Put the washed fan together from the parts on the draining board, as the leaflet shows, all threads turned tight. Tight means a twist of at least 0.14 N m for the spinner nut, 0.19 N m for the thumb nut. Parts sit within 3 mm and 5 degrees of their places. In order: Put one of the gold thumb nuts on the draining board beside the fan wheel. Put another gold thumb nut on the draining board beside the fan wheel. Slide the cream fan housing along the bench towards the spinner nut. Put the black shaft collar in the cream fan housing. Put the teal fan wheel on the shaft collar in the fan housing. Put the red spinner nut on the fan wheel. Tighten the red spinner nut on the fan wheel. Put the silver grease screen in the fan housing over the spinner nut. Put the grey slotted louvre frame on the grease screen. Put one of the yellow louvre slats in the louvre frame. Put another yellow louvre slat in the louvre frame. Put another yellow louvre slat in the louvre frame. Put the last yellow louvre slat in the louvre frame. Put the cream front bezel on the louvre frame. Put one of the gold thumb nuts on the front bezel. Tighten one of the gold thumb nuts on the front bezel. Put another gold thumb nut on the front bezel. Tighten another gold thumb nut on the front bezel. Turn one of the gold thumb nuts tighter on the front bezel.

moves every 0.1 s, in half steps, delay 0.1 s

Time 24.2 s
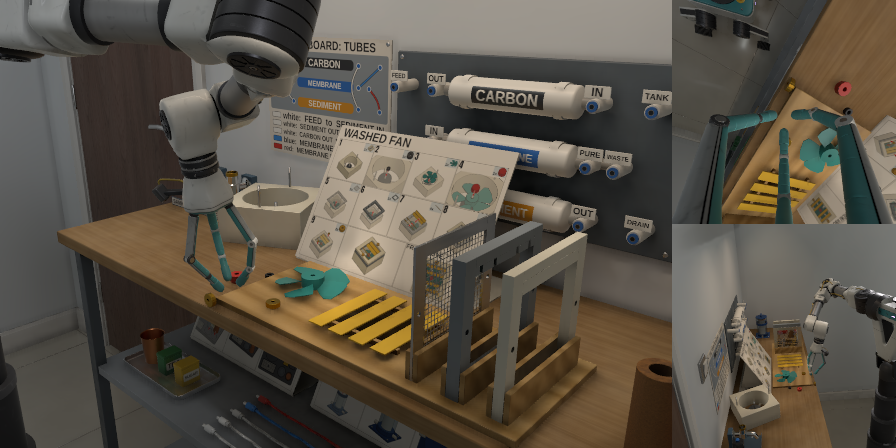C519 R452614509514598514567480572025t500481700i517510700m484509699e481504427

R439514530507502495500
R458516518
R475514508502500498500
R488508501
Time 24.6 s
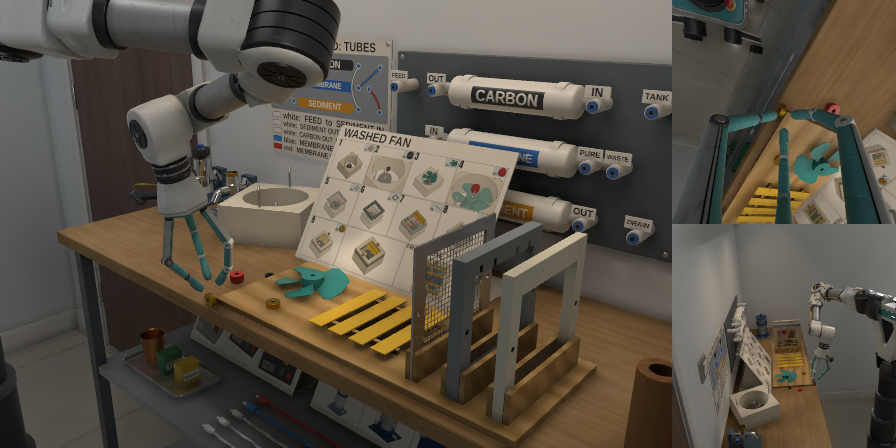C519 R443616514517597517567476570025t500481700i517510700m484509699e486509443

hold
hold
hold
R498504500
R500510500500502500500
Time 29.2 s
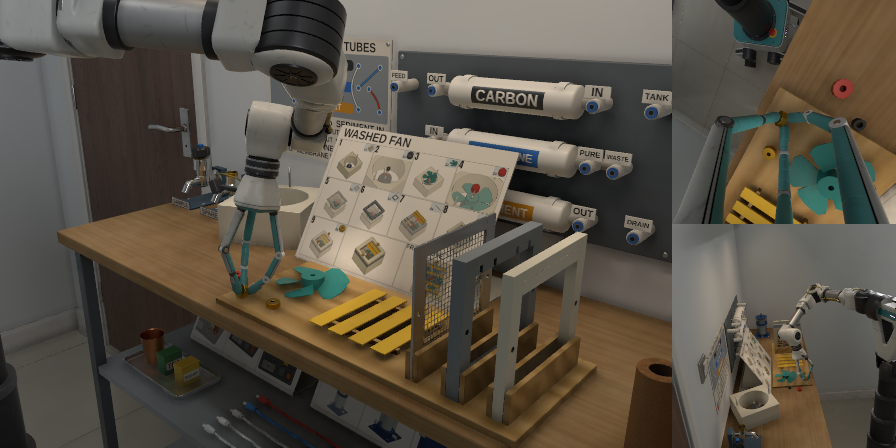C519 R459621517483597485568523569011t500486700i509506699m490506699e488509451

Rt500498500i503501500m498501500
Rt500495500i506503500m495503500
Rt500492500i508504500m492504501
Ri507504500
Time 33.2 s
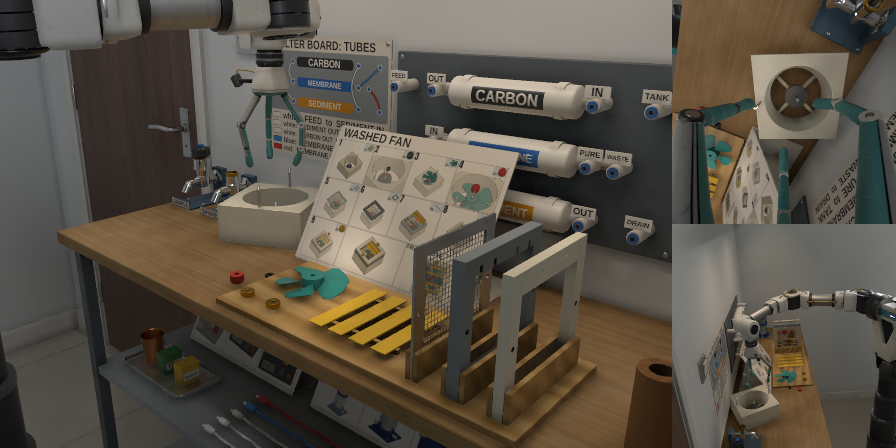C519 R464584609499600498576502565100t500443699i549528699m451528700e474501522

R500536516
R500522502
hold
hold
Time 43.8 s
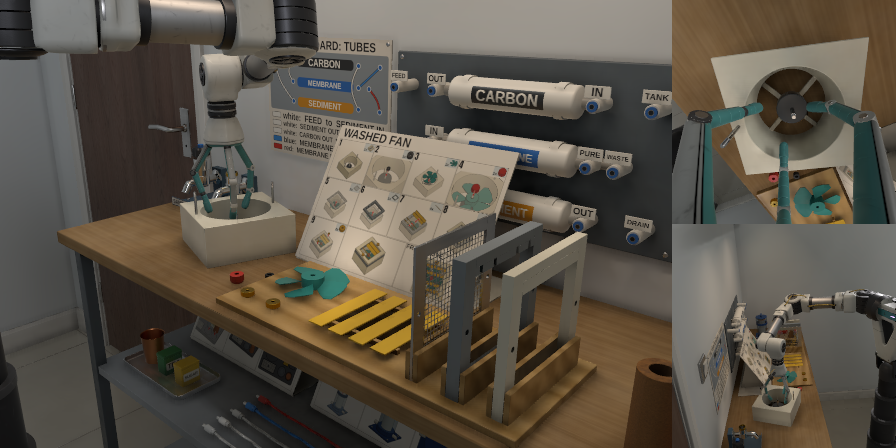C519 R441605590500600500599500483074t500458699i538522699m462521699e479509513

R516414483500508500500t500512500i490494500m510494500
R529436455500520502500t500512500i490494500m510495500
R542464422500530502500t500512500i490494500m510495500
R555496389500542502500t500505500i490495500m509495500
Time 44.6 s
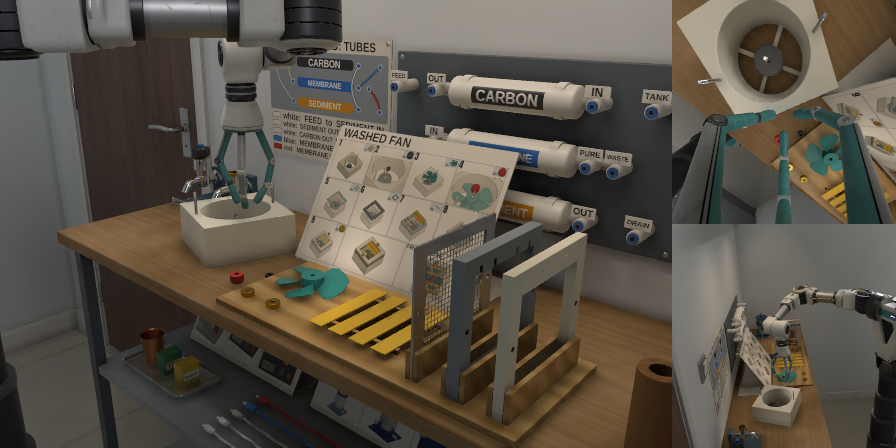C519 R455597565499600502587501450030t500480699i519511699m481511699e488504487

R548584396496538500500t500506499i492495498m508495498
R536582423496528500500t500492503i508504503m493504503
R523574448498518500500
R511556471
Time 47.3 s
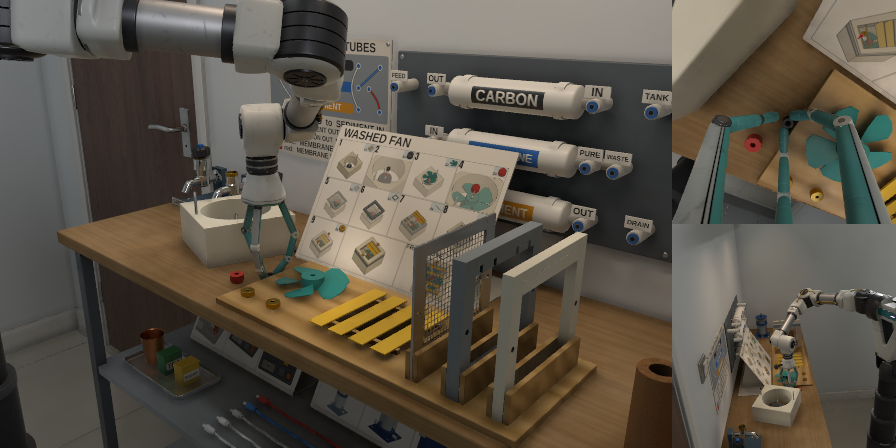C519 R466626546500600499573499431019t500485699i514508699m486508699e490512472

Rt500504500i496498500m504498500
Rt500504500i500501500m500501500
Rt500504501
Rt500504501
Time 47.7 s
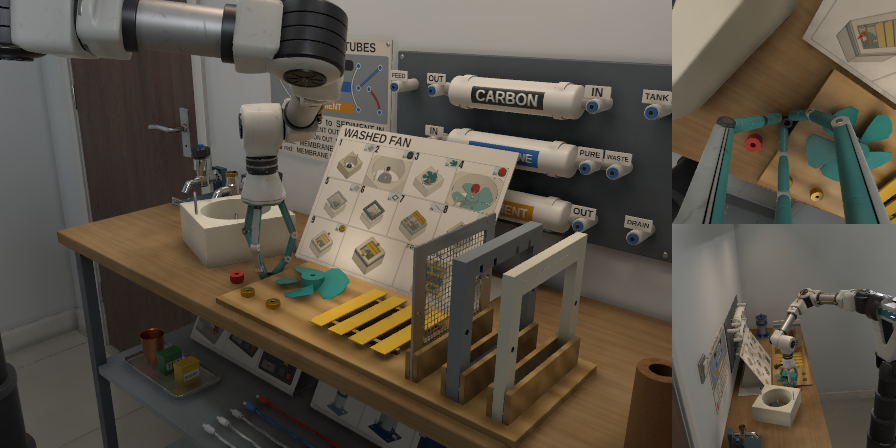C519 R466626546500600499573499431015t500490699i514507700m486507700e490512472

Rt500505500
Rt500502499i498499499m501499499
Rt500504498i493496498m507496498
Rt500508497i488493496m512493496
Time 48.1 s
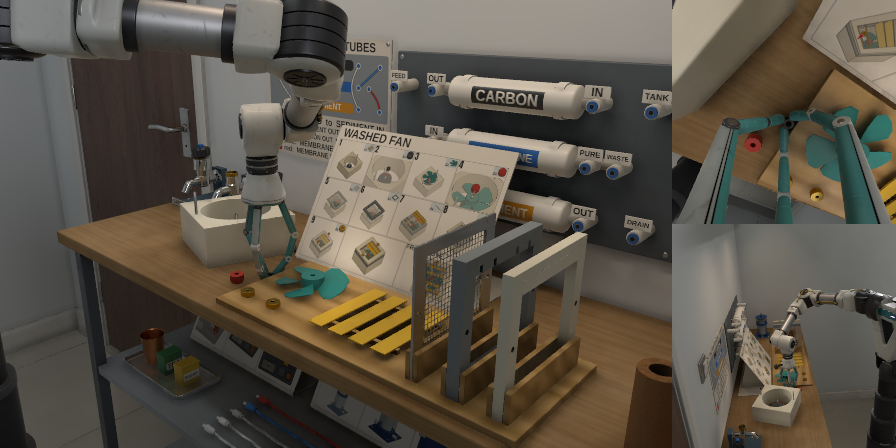C519 R466626546500600499573499431012t500494699i514508699m486508699e490512472

Rt500507497i490494496m510495497
Rt500507497i490495496
Rm510495496
Ri489495496
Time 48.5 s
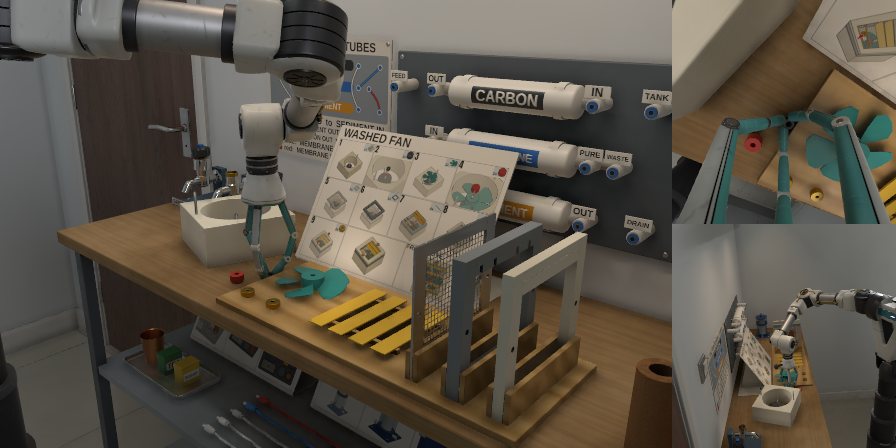C519 R466626546500600499573499431009t500496698i512507699m487507699e490512472

Rm511495496
Ri489494496
hold
Ri488494496
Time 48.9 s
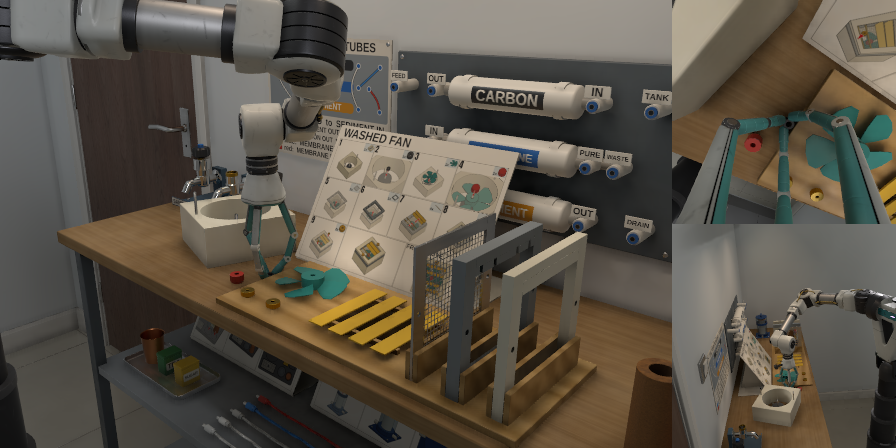C519 R466626546500600499573499431009t500496698i512507699m487507699e490512472

R496498500
R492498503
R489498505
R487498509
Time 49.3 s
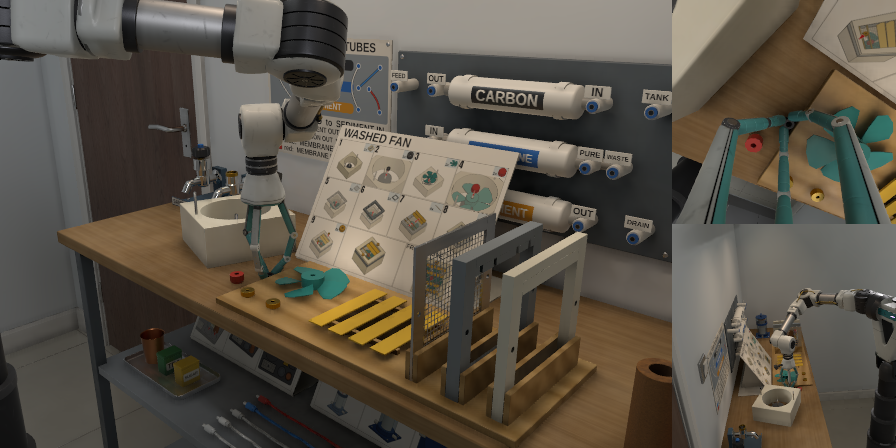C519 R465626546500600499573499431009t500496698i512507699m487507699e490512472

R487498507
R489498507
Rt500503499i494497498m506497498
Rt500499500i500500501m500500501
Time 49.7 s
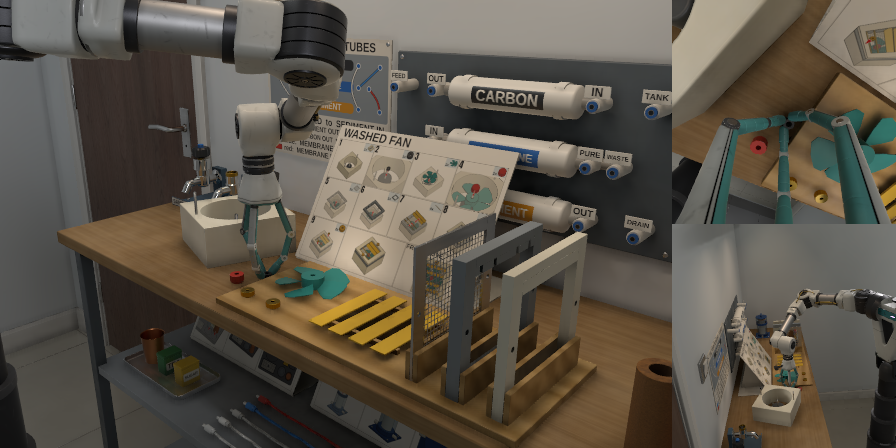C519 R464626548500600499573499431009t500496698i512507699m487507699e489512474

Ri501500500m499501500
Rt500499500i501501500m499501500
Rt500498500i502501499m498501499
Rt500497500i502502500
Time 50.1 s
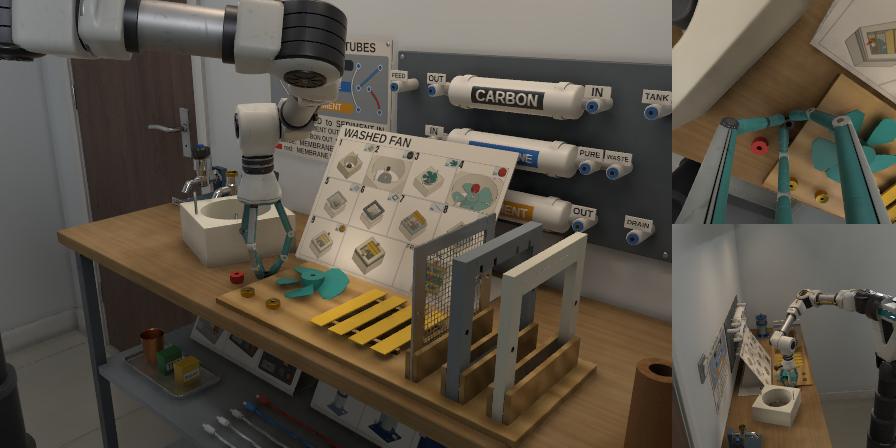C519 R464626548500600499573499431013t500494699i514508700m486508699e489513474

Rt500488500i506504500m494504500
Rt500488500i504503500
Rt500491501i502501500m498502501
Ri499499500m501499500
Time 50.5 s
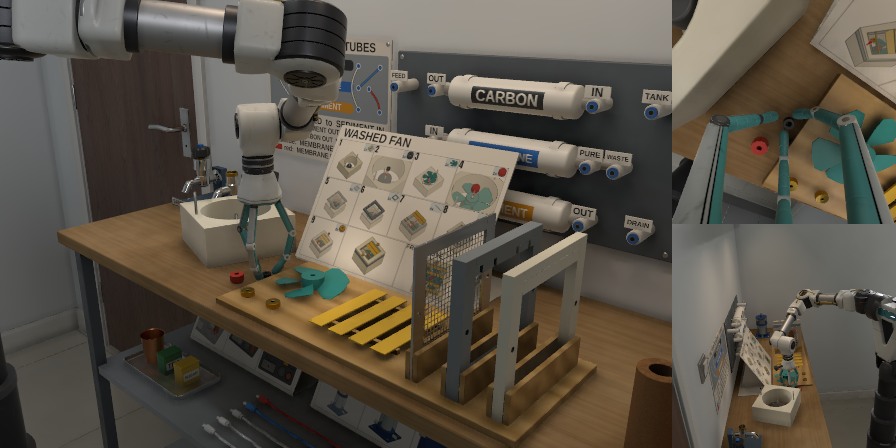C519 R464626548500600499573499431029t500482699i519511699m480512699e489513474

Rm502499500
Rt500499500
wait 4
R498498498
R501498494502500500500
R505498492
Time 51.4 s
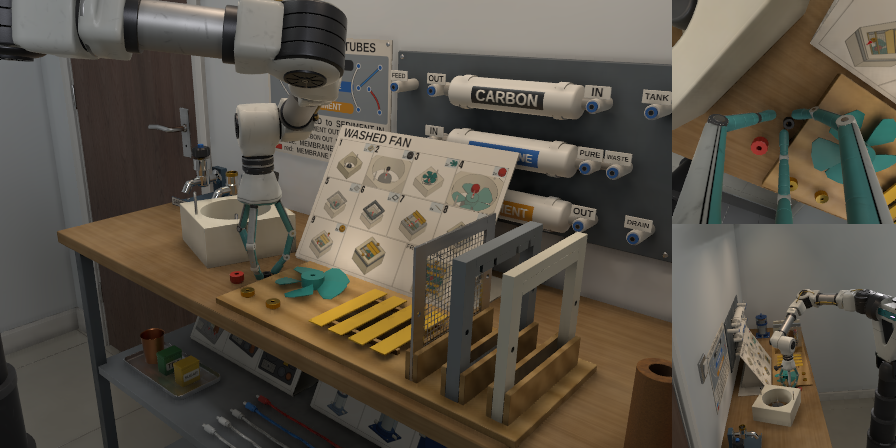C519 R464626548500600499573499431029t500479699i518510699m482511699e489513474

R507498491502500502500
R505498490
hold
hold
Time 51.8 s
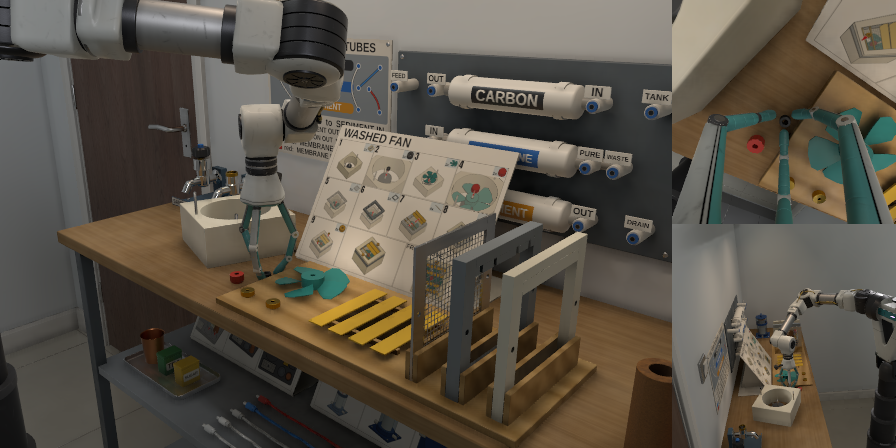C519 R465626547499600500573501431029t500479699i518510699m482511699e490512472

hold
Rt500503500i498499500m502499500
R498498500t500505500i496498500m504498500
Rt500505500
Rt500505500i496498500m504498500
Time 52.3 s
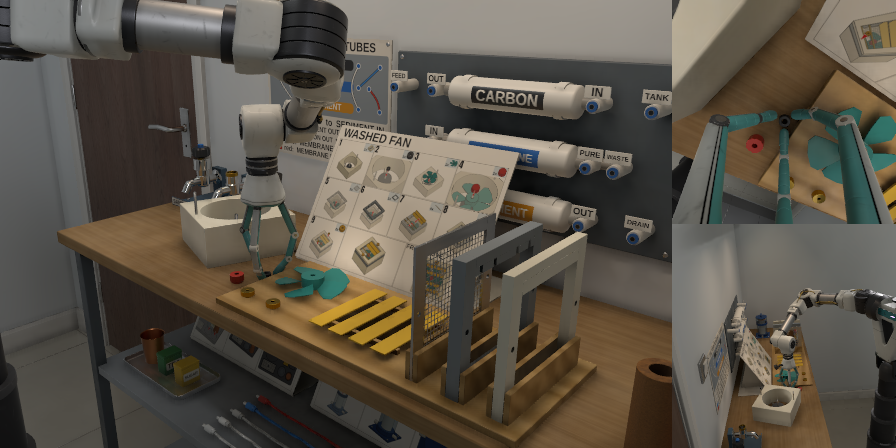C519 R465626547499600500573501431024t500482699i516509699m484510699e490512471

Rt500505500i496498500m504498500
Rt500505500i496498500m504498500
Rt500501500i496498500m499500500
Rt500503498i495498498m504497498
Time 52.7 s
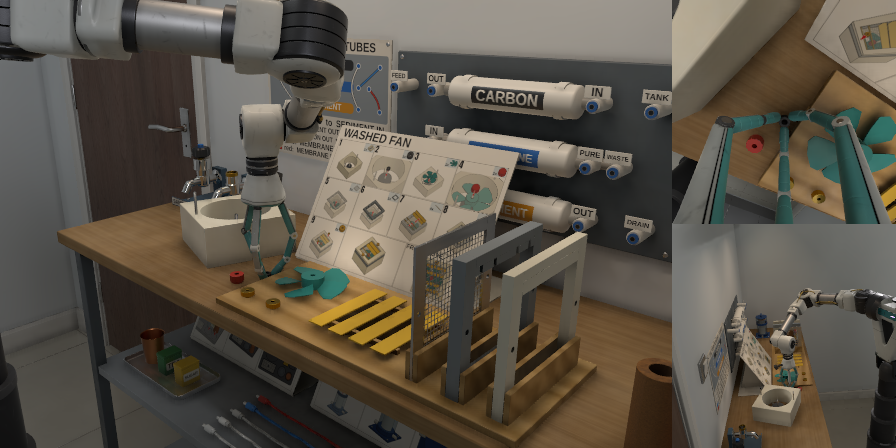C519 R465626547499600500573501431015t500488700i513507700m487508700e490512471

Rt500507497i490495496m510494496
Rt500508497i491494496m511494496
Rt500506498i494495497m509495497
hold
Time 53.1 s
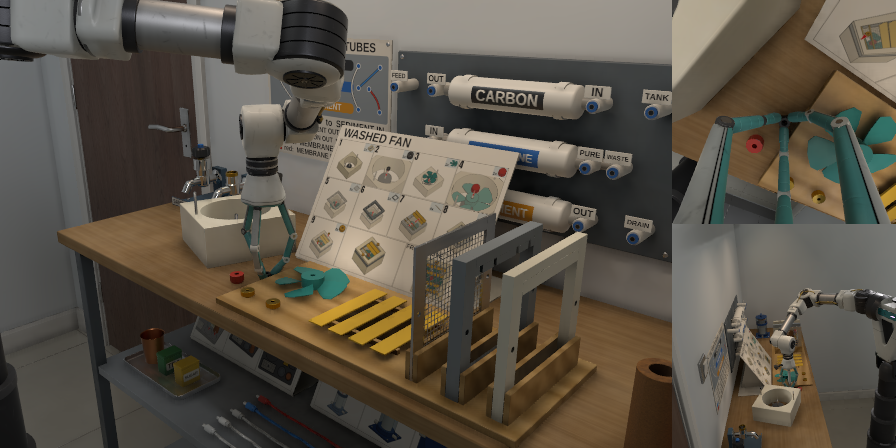C519 R465626547499600500573501431013t500489699i511507699m488507699e490512471

hold
R496490500i493496498
R496478500
R496460504
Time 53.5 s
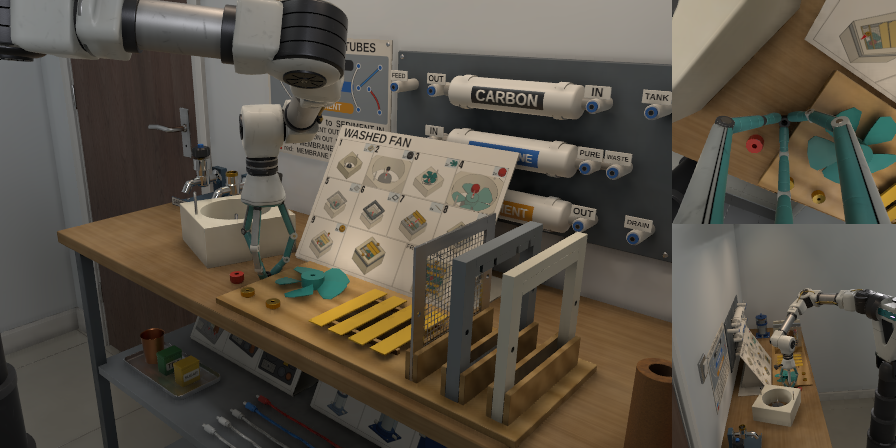C519 R465626547499600500573501431013t500489699i512506699m488507699e490512471

R493442511500504498500i492496497m509495497
R483422531500508498500t500506498i492495497e501476514
R473410550500512500500m510495497e501470530
R463402571500514500500t500507498
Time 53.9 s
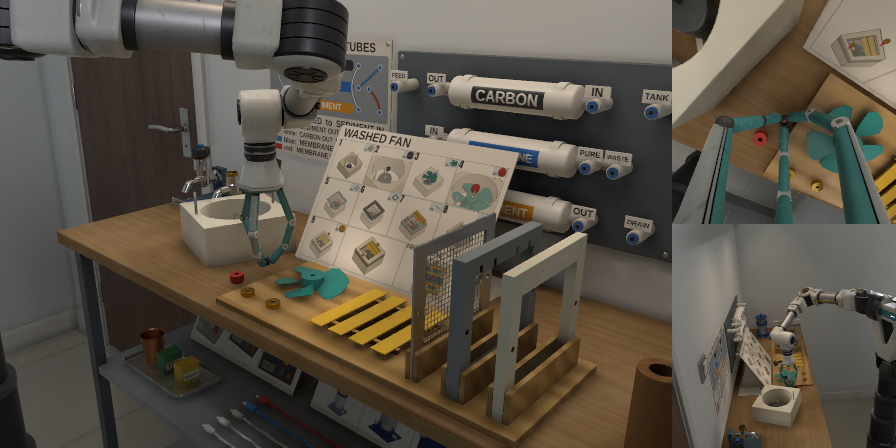C519 R464618548500600501571500430013t500489699i511507699m488507699e490510471

R456400582498518500500i491495497m510494496
R451402592498520500500
R446410597498524500500
R444422605500524500500i490495496m511494496
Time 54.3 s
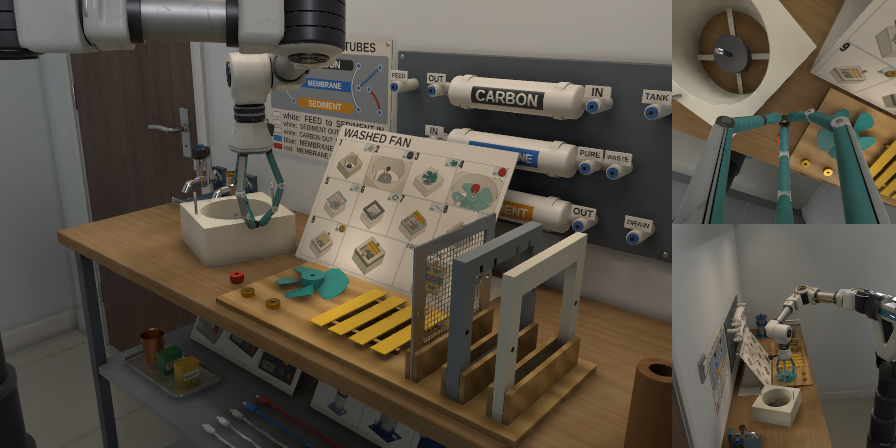C519 R458602561500600500564500423013t500489699i512506699m488507699e489505482

R443434611500526500500
R447452611500524498500t500508498i490494496m511493496
R452470606500522498500
R462502585500518498500
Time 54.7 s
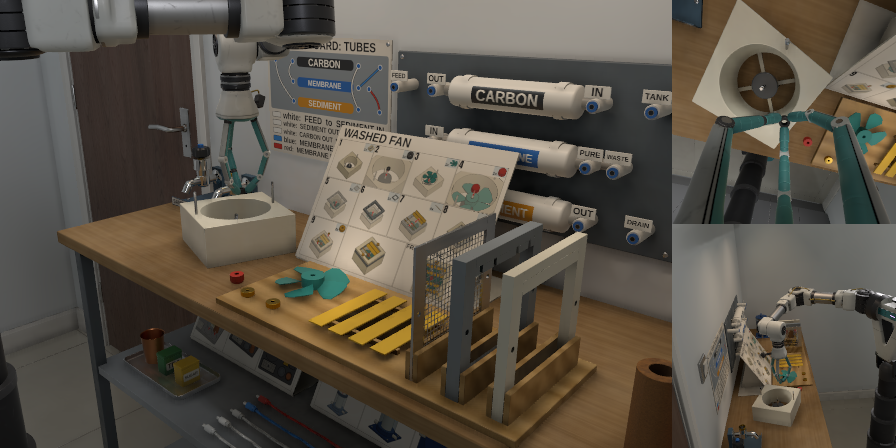C519 R449591580500600500553500415012t500489699i511506699m488507699e485502500

R472530558502512500500t500508497i489494496m512493495e474510558
R485558531502508500500e485522531
R493570511
R498568502
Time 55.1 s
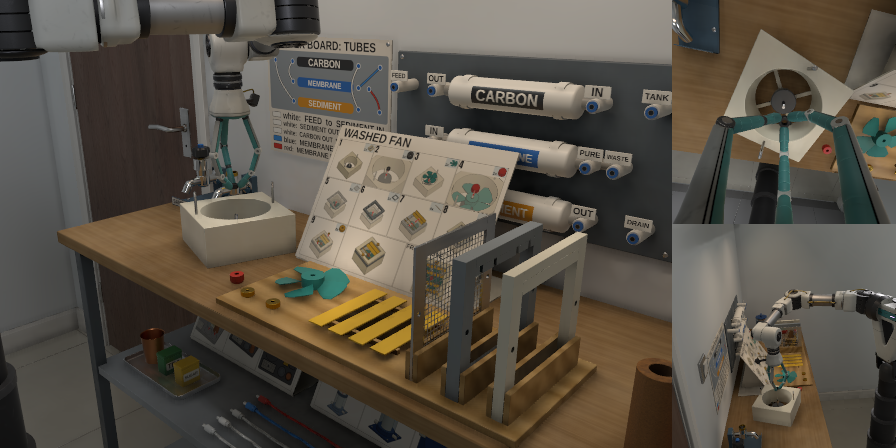C519 R444594592500600499545499411012t500489699i511506699m488507699e480503512

R496560498
R496540498
R498526498
hold
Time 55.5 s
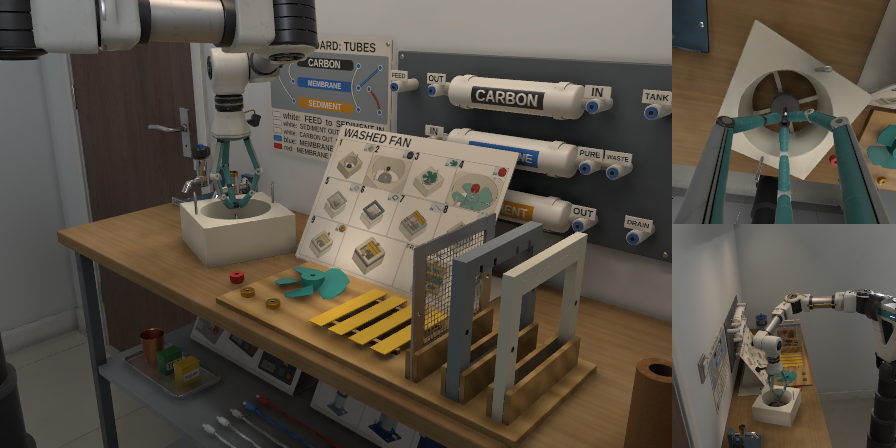C519 R444605592500600499544500410012t500489699i511506699m488507699e479508514

hold
hold
hold
R496500498
R496502498
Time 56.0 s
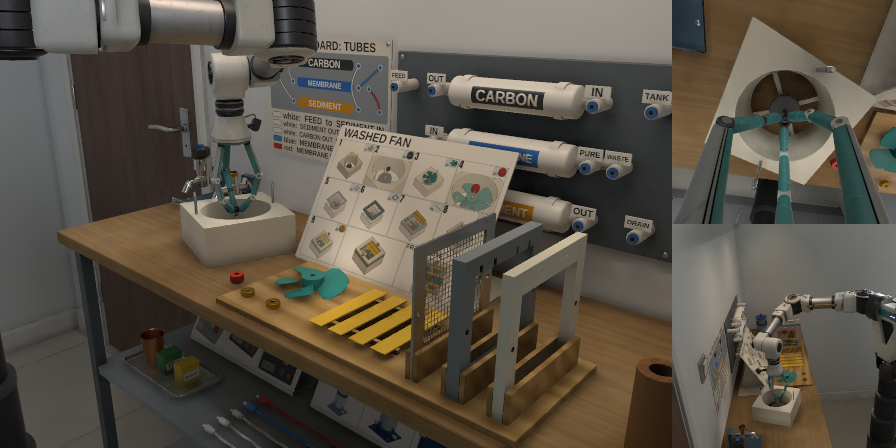C519 R444606592500600500545500410012t500489699i511506699m488507699e479509514

R496506498i489495496
R496510498
R496516498
R498522498
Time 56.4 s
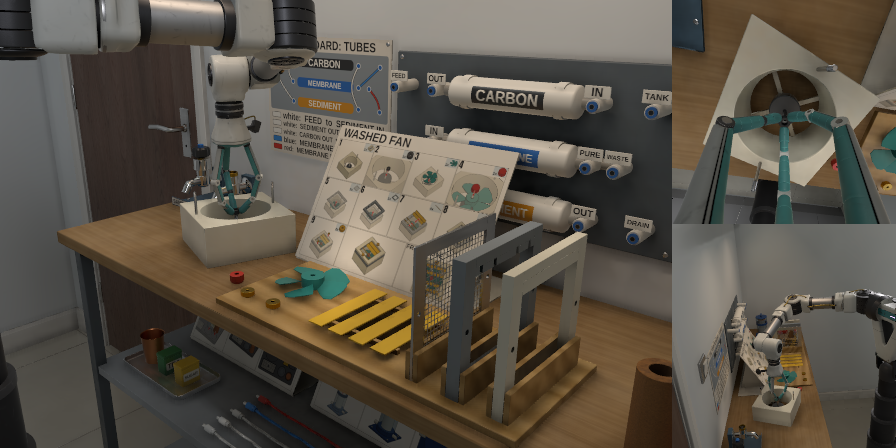C519 R444608592500600500544500410012t500489699i511506699m488507699e479509514

R498530498
R498536500
R496538498
R496536498
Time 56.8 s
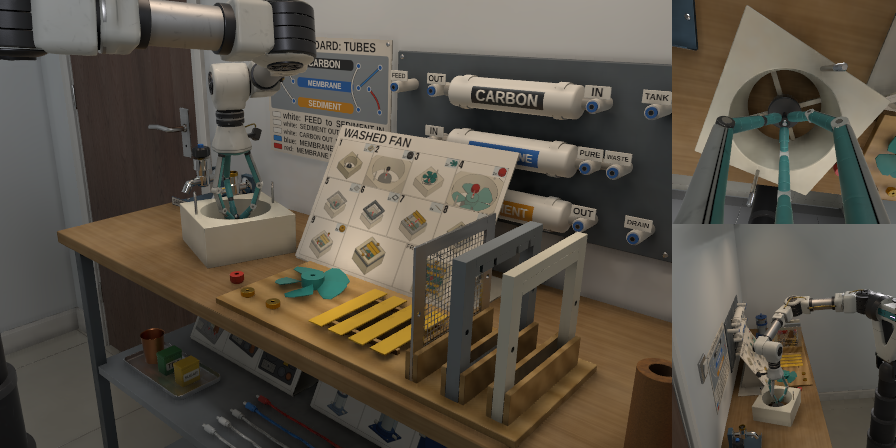C519 R444612592500600500545500410012t500489699i511506699m488507699e478512514

R496526498
R496516498
R496508500
hold
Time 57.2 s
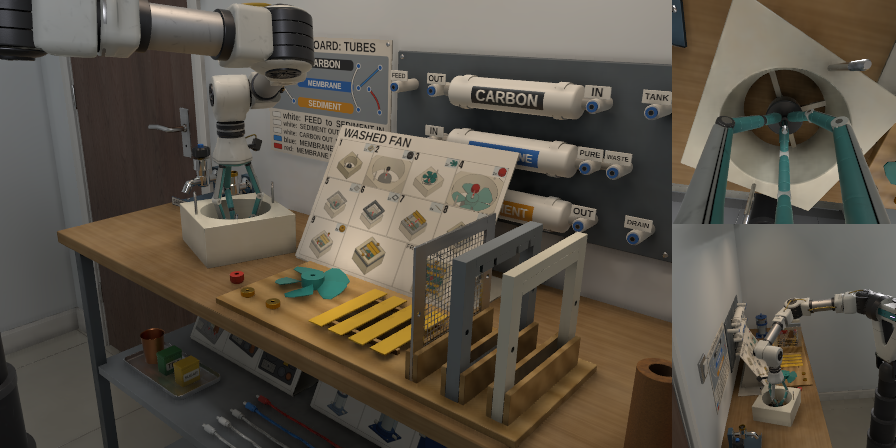C519 R444618592500600500544500410012t500489699i511506699m488507699e477514515

hold
hold
Rt500504499i494498498m506496498
R498496500t500499500i500500501m501500500
Ri501500500m499500500
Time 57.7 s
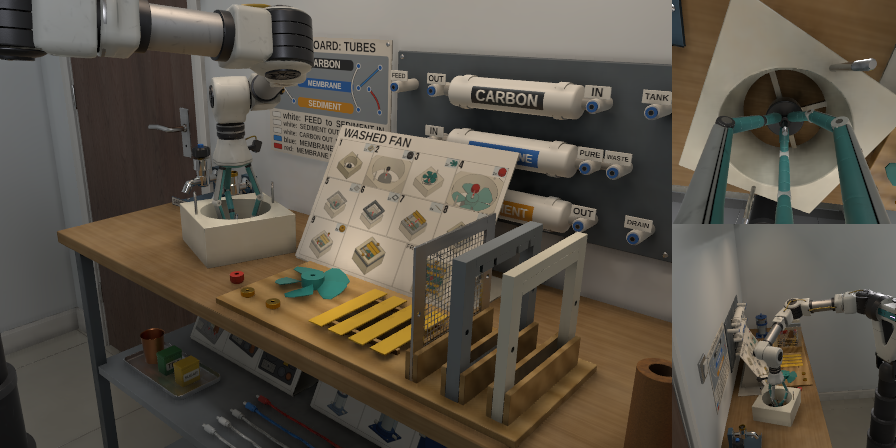C519 R444618592500600500545500410012t500489699i511506699m488507699e477515515

R498496498t500498500i501501500m499501500
Rt500498500i502501500m498501500
Rt500498500i502501500m498501500
Rt500494500i504502500m496502500
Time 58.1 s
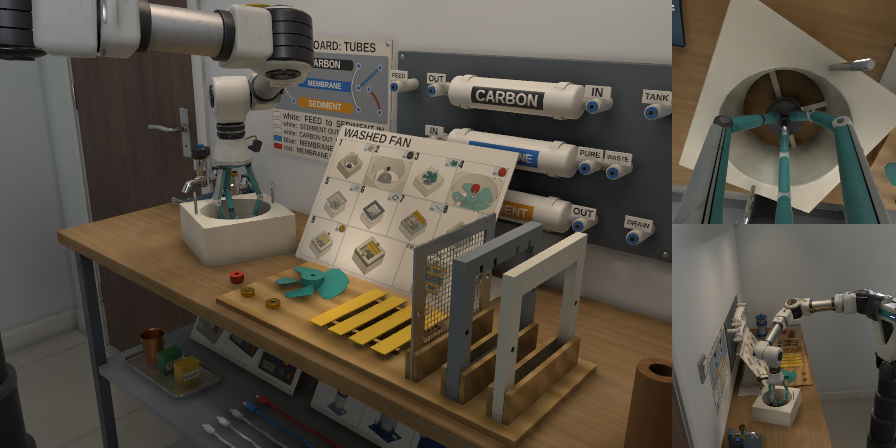C519 R444618592500600500545500410018t500486699i514508699m486509699e477515515

Rm497501500
hold
Rt500498500i501501500
hold
R496496500
hold
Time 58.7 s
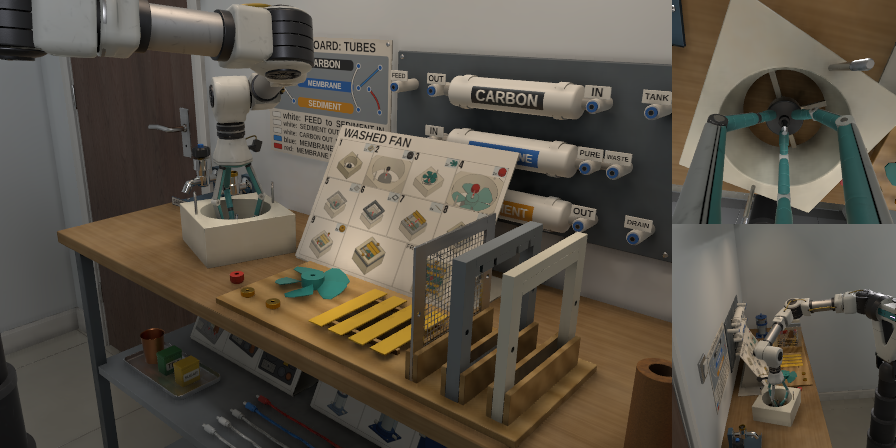C519 R444618592500600500544500410028t500479699i517510699m483510699e477515515

hold
R496484500
R498468500
R498440498
R496418498
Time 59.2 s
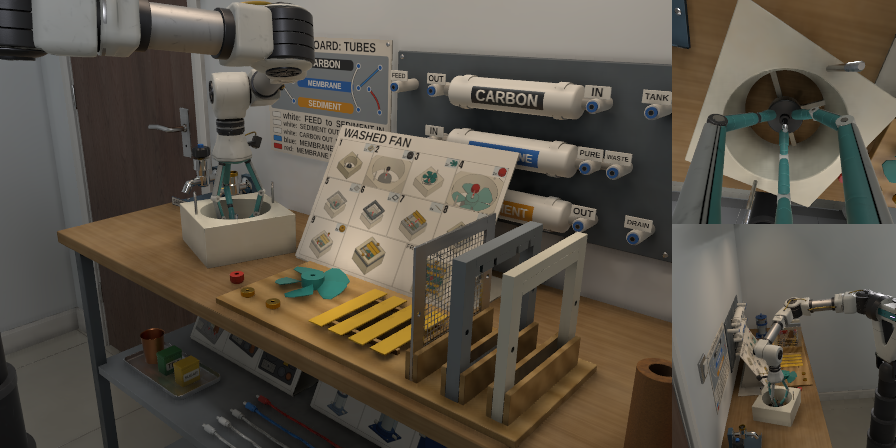C519 R444615592500600500544500410028t500479699i517510699m483510699e478514515

R498398498
R500392496
R510402483e514456475
R522422462t500497500i503502500m497502500e523462454
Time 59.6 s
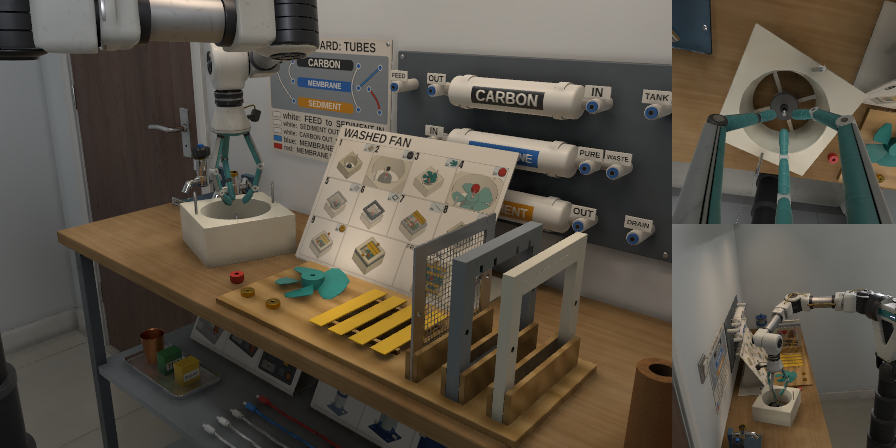C519 R445599592500600500544500410028t500479699i517510699m483510699e480507513

R547456428t500491500i508505500m492505500e534474423
R566486400t500488500i511506500m489506500
R582510379m492505500
R589522368
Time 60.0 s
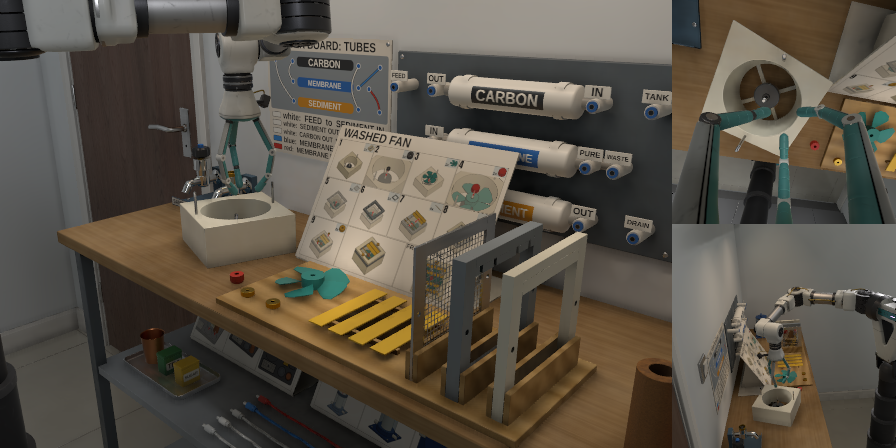C519 R453592580500600500544500410049t500469699i527515699m473515699e485502501

R593528364
R594532362
R593532364
R591532364
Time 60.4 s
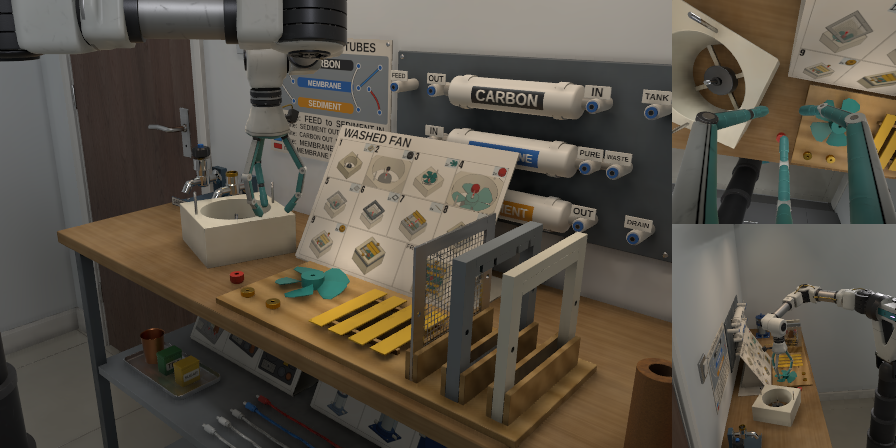C519 R469597557500600500544500410054t500467699i529517699m471517699e490504476

R587534370
R580536379
R564542404
R545544434
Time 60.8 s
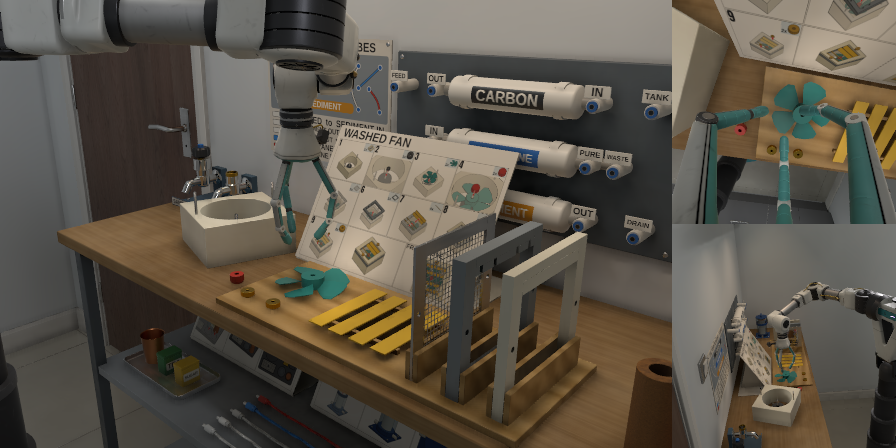C519 R484604536500600500545500410054t500467699i529517699m471517699e489505453

R524538464
R510528485
R501516494
hold
